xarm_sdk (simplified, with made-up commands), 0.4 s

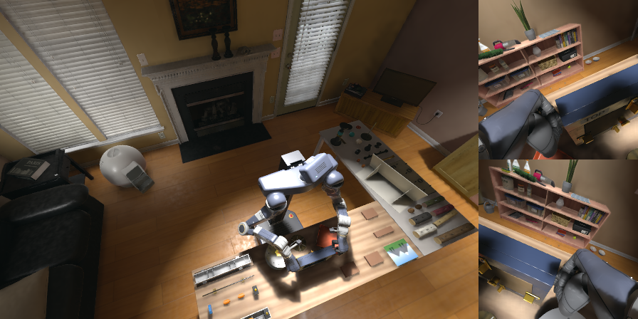R 410 -197 158, 2 34 -94, 100 -6 0, 0, tips 21 44 80, 18 46 124, 6 43 75, -10 41 66, -22 39 60. L 425 75 156, -2 -34 -94, -100 5 0, 0, tips 21 -44 80, 18 -45 123, 6 -43 74, -10 -40 66, -22 -38 60. Base. Camera 504 -576 1587, -58 19 -79, 35 93 -3
right.set_servo_cartesian([410.2, -196.8, 157.6, 179.9, -19.8, 86.8])
right.set_gripper_position(0)
right.move_thumb(21.4, 43.8, 80.5)
right.move_index(17.6, 45.6, 123.7)
right.move_middle(6.0, 43.4, 74.5)
right.move_ring(-9.7, 40.6, 66.5)
right.move_little(-22.5, 39.1, 59.5)
left.set_servo_cartesian([425.0, 74.9, 155.7, -179.9, -19.6, -93.0])
left.set_gripper_position(0)
left.move_thumb(20.8, -43.6, 80.4)
left.move_index(17.8, -44.6, 123.3)
left.move_middle(6.5, -43.2, 74.5)
left.move_ring(-9.8, -39.7, 66.3)
left.move_little(-22.2, -38.3, 60.0)
base.move(0.0, 0.0, 0.0)

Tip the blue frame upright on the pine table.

right.set_servo_cartesian([408.3, -206.6, 156.2, 180.1, -20.0, 86.9])
right.move_thumb(21.4, 43.9, 80.5)
right.move_index(17.6, 46.9, 124.6)
right.move_middle(5.8, 43.2, 74.4)
right.move_ring(-9.7, 40.6, 66.4)
right.move_little(-22.5, 39.2, 59.5)
left.set_servo_cartesian([424.9, 86.2, 154.7, -180.1, -19.7, -93.2])
left.move_thumb(21.4, -44.3, 80.4)
left.move_index(17.8, -46.5, 124.3)
left.move_middle(6.3, -43.5, 75.0)
left.move_ring(-9.8, -39.7, 66.2)
left.move_little(-22.1, -38.4, 60.4)
base.move(0.0, -0.1, 0.0)
